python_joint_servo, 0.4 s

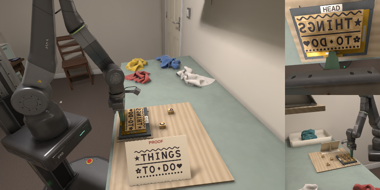R joints -44 35 120 0 26 17, 330 174 44, 0 0 -100, 46 -89 0, 0. Torso joints 432. Base. Camera 681 -294 519, -38 76 -53, 92 39 -9
arm.servo_j([-0.774, 0.605, 2.088, 0.001, 0.451, 0.298])
arm.gripper.move(0.000)
torso.move(0.432)
base.move(0.000, 0.000, 0.000)

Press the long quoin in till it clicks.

arm.servo_j([-0.770, 0.633, 2.088, 0.008, 0.422, 0.288])
